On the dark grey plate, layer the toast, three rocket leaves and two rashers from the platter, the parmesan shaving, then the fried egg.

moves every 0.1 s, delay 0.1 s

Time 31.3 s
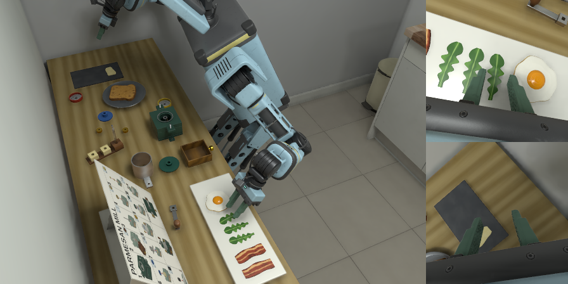C545 R363741669450586504508500600048e437715725 L515775435452584475453500588036e579766504

L496510497499499500500
L499510500
L500510500
L500509500
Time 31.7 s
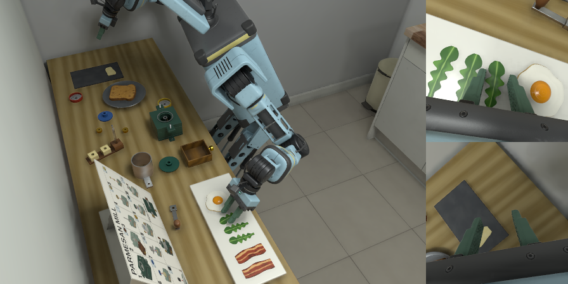C545 R363741669450586504508500600048e437715725 L512780433452584473451500587036e578768505

L500509500
hold
hold
L500507500
L500505500
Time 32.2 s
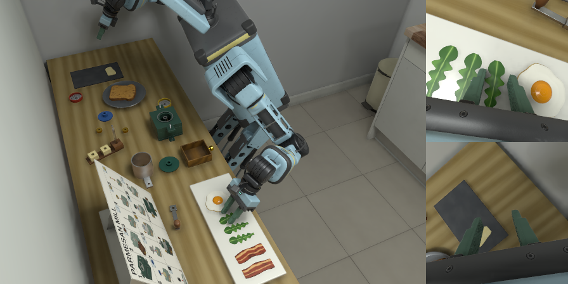C545 R363741669450586504508500600048e437715725 L512780434451583473451500587036e578768505

L500503500
L500501500
hold
L500501500500500499500
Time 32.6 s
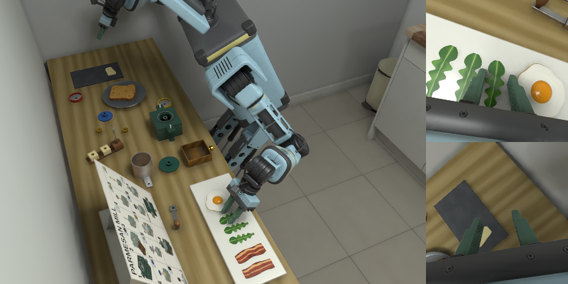C545 R363741669450586504508500600048e437715725 L512780433452584473451500587036e578768505

hold
hold
L500501500500500500487
hold
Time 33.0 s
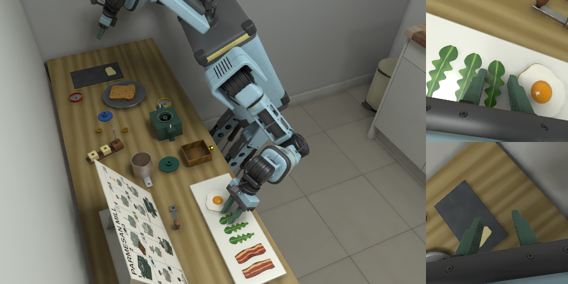C545 R363741669450586504508500600048e437715725 L512780434452584473451500587027e578768505

hold
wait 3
L501497499
L501490499
L498481503
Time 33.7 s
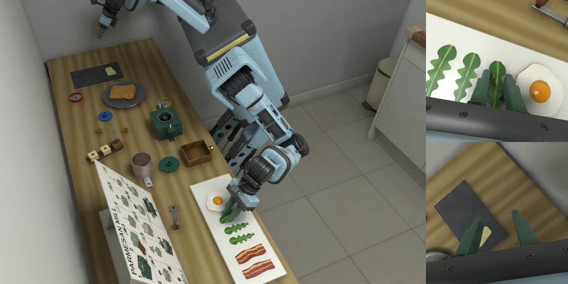C545 R363741669450586504508500600048e437715725 L512779433452584473451500587023e578767504

L495474507e498495489
L493477511
L491486512
L493495510
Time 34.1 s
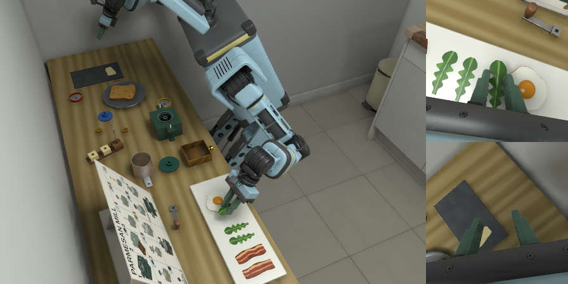C545 R362741669450586504508500600048e437715725 L510770437452584473451500587023e578765501

L496499505
hold
hold
hold
hold
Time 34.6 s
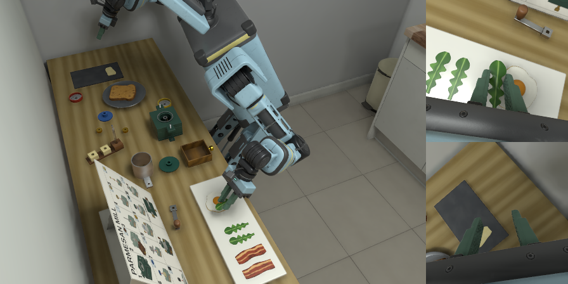C545 R363741669450586504508500600048e437715725 L508769438452584473451500587023e577765501

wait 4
L492498502500499500500
L482496505499498501500
L469493508499498502500
L459491510499497503500
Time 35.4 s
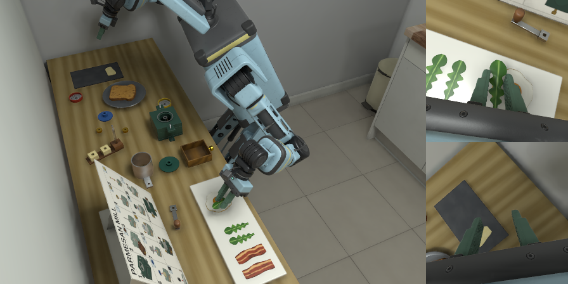C545 R363741669450586504508500600048e437715725 L503768440452583471449500586023e575765497

L453490511498496503500
L451490512498497503500
L450489512499497503500
L450488512499497503500e473489468
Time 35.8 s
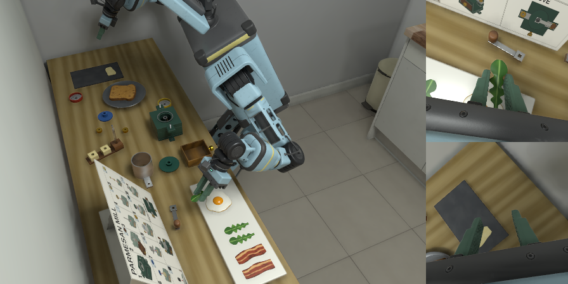C545 R363741669450586504508499600048e437715725 L483763445451580467445501584023e566762485

L451488513498497503500e470486468
L451489514498497503500
L450489515499497504500
L452488516499497504500
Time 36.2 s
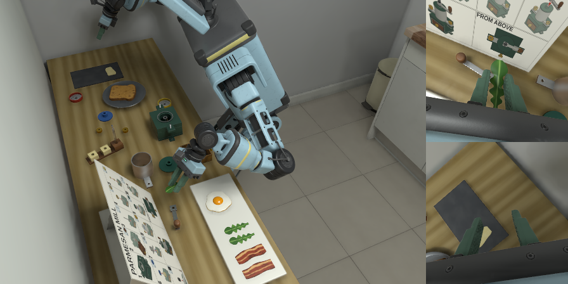C545 R363741669450586504508499600048e437716725 L464759449450578463442501581023e557757475

L457489516499498503500
L463490517499499502500
L469491517499499502500
L478494514
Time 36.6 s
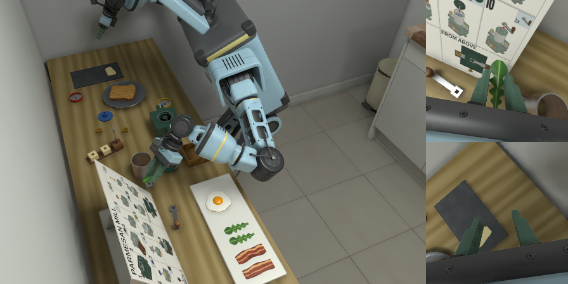C545 R362741669450586504508499600048e437715725 L443754457448575458438501579023e541734459

L488496507500499501500e488486494
L491497506e480532504
L488497508501500501500e474540506
L486497510500500501500
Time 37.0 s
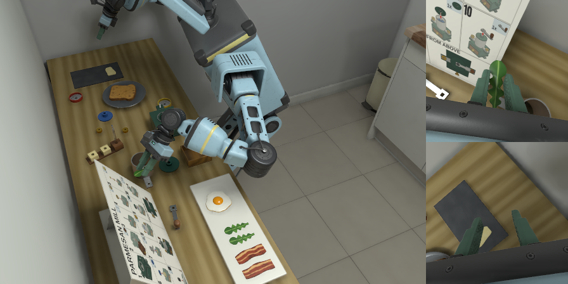C545 R363741669450586504508500600048e437715725 L437752461448574458437500578023e533738459

L488497509
L485496514499499501500
L476495524
L469494534499499502500e447515509
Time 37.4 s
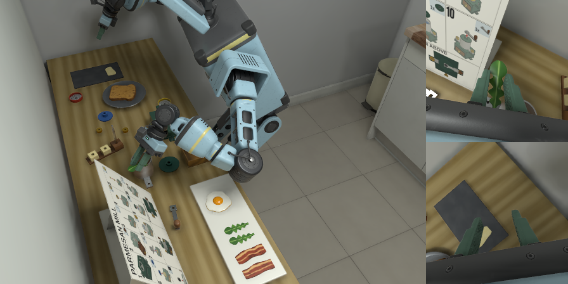C545 R363741669450586504508499600048e437715725 L432750465448573457437501577023e525741460

L469494541499500502500e449502508
L474495544e452492507
L479496547500501501500e456489507
L482497549500502501500e458486509
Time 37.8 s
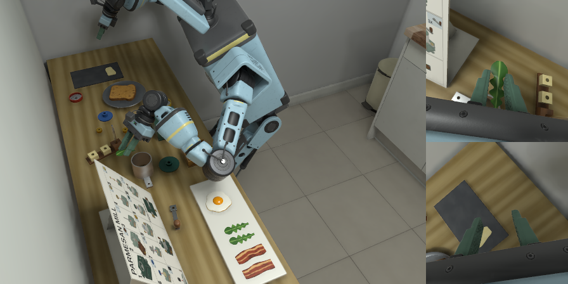C545 R363741669450586504508499600048e437715725 L418748485446571455436501577023e498742464

L484497550501503500500e459482511
L486497551501504500500e459480514
L488498552501505500500e460478517
L489499552501505499500e461476518
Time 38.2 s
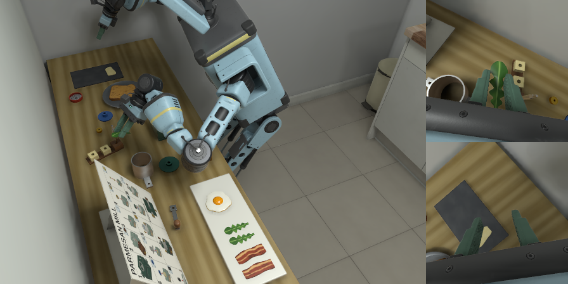C545 R363741669450586504508499600048e437715725 L412746507443571457440500580023e480734470

L489499552501505499500e462473521
L489500553501506498500e465472522
L489502553502507498500e468470525
L490506553502508498500e471470526
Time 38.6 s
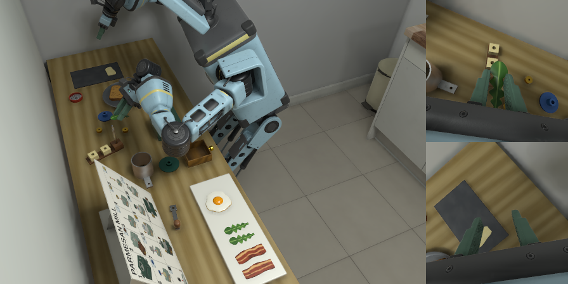C545 R363741669450586504508500600048e437715725 L407746527442572462445501584023e467725478

L490511552502508498500e473472529
L490514552502508497500e475475531
L490515551502508497500e477484534
L491515551502509497500e479498535
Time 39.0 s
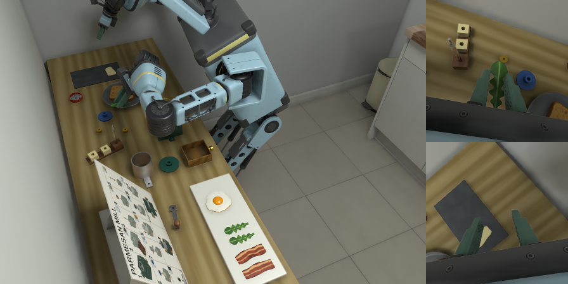C545 R363741669450586504508499600048e437715725 L402751552440575471456501590023e453711495

L491516551502510497500e481507535
L491517551502510497500e483509535
L490515551502510497500
L490515551501510496500
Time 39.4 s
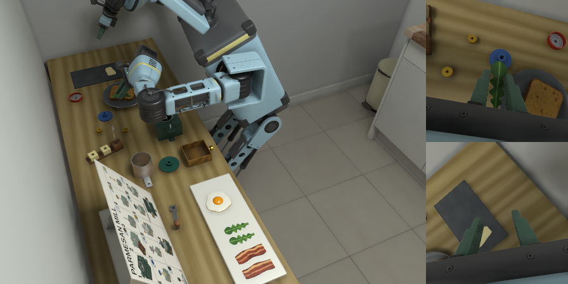C545 R363741669450586504508499600048e437715725 L398758574440578481469500595023e445714510

L491515550501510496500
L491515551501511496500
L491516551501511496500
L491517547501510497500
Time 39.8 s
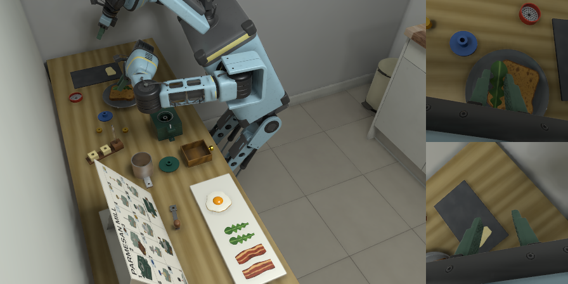C545 R363741669450586504508499600048e437715725 L394764596443582490484501599023e441719528

L493520539501509497500
L495521528501507498500
L497519513
L499514503
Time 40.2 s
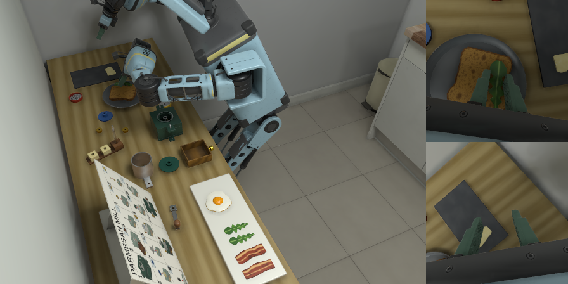C545 R363741669450586504508500600048e437715725 L391773611446584497496500600023e441723538

L500507500
L500502500
R500500500
hold
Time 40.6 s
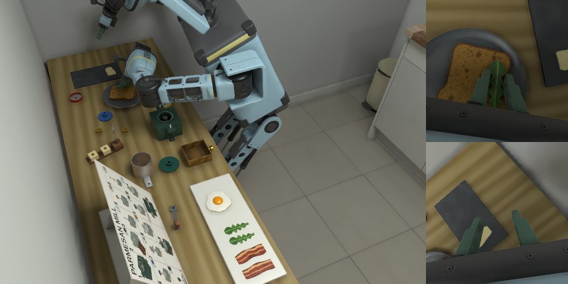C545 R363741669450586504508500600048e437715725 L391776611445584498496500600023e441724538

hold
L500500500500500500516
hold
hold
hold
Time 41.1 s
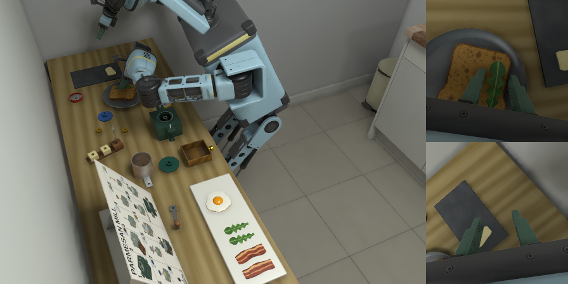C545 R363741669450586504508500600048e437715725 L391776611445584498496500600039e441724538

L501497499
L502489497
L504482490
L510479475500499500500e500486474
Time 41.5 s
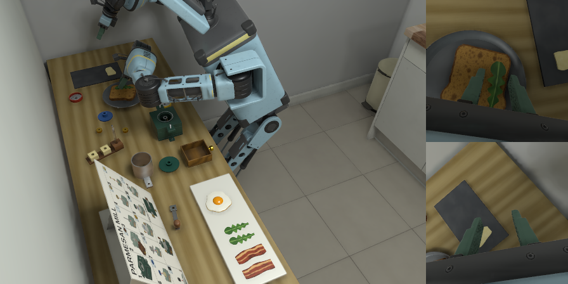C545 R362741669450586504508500600048e437715725 L392772610445584498496500600039e441723537

L515479461500498500500e503487460
L518482453500498500500e507489452
L518484450500498500500
L519486449500498500500
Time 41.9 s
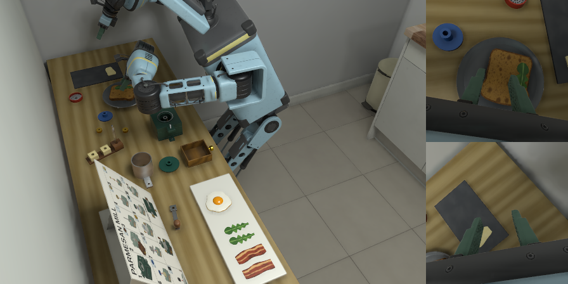C545 R362741669450586504508500600048e437715725 L398764593445584497494500600039e442718522

L519486448499497500500
L518486448
L518486448500498499500e525490453
L518486448500497500500e529489453
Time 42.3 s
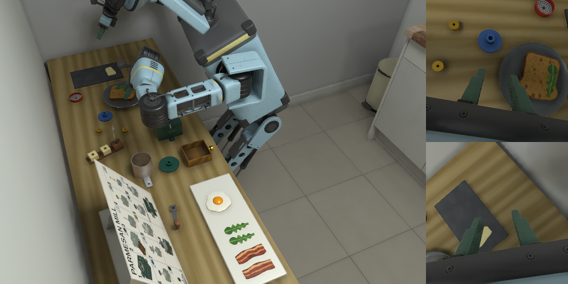C545 R362741669450586504508500600048e437715725 L406758571445584495491500600039e449715501

L518486449499497500500
L518486449
L517486449499498499500
L517487448500497500500
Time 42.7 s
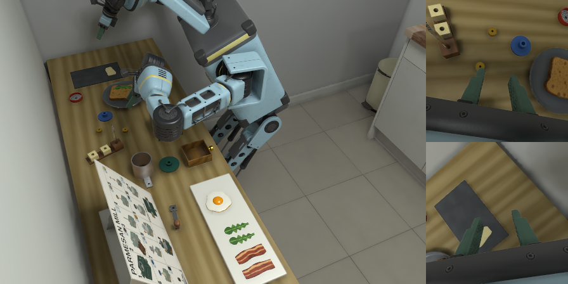C545 R362741669450586504508500600048e437715725 L414752549446584493487500599039e463712481

L517489448500497500500e548495465
L517494448499498500500e552496468
L517498447499498500500e556499472
L517501447500498500500
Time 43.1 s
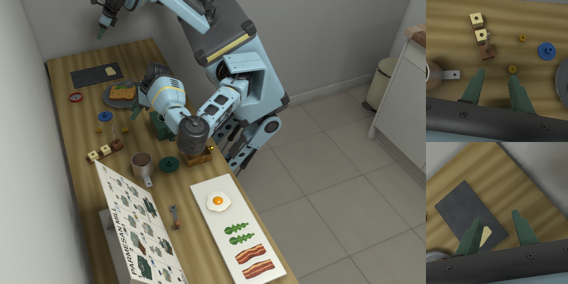C545 R363741669450586504508500600048e437715725 L422748527446584491484500599039e484710465

L518503448500498500500
L519503448499497500500
L521502449499497500500
L524502451500498499500
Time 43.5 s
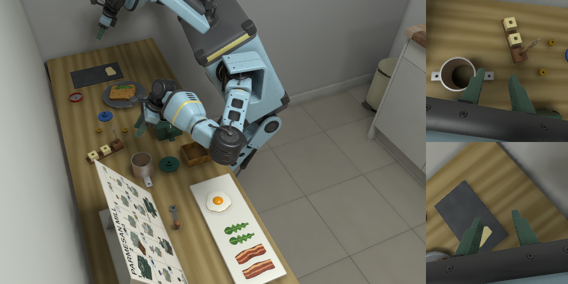C545 R363741669450586504508500600048e437715725 L430749504446584489480500598039e511712456

L528502452500498499500
L531502454500497500500
L534504457499497500500
L538506461499498500500e559500516
